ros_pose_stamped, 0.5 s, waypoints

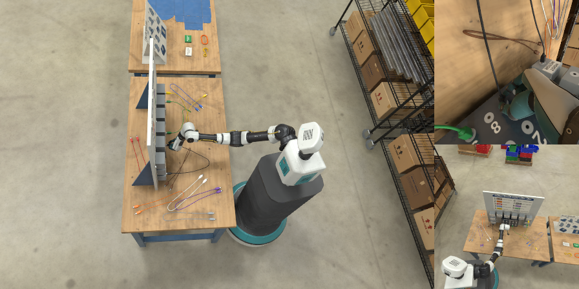R 641 -442 86, 60 -48 -64, 14 85 -50, 7, tips 15 31 124, 16 62 126, 7 45 63, -10 43 56, -22 41 51. Base. Camera 810 489 1968, -23 -41 -88, -95 27 12
pose: {position: {x: 0.6413, y: -0.4422, z: 0.0860}, orientation: {x: -0.020, y: 0.905, z: -0.271, w: 0.327}}
gripper: {position: 0.0072}
thumb: {thumb_x: 0.0153, thumb_y: 0.0314, thumb_z: 0.1241}
index: {index_x: 0.0157, index_y: 0.0616, index_z: 0.1258}
middle: {middle_x: 0.0067, middle_y: 0.0455, middle_z: 0.0627}
ring: {ring_x: -0.0099, ring_y: 0.0429, ring_z: 0.0558}
little: {little_x: -0.0216, little_y: 0.0414, little_z: 0.0506}
base: {forward: 0.0000, left: 0.0000, turn_left: 0.000}

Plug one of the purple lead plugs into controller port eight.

pose: {position: {x: 0.6412, y: -0.4423, z: 0.0855}, orientation: {x: -0.020, y: 0.905, z: -0.271, w: 0.327}}
gripper: {position: 0.0168}
thumb: {thumb_x: 0.0153, thumb_y: 0.0244, thumb_z: 0.1241}
index: {index_x: 0.0150, index_y: 0.0681, index_z: 0.1251}
middle: {middle_x: 0.0058, middle_y: 0.0448, middle_z: 0.0710}
ring: {ring_x: -0.0099, ring_y: 0.0403, ring_z: 0.0637}
little: {little_x: -0.0215, little_y: 0.0399, little_z: 0.0579}
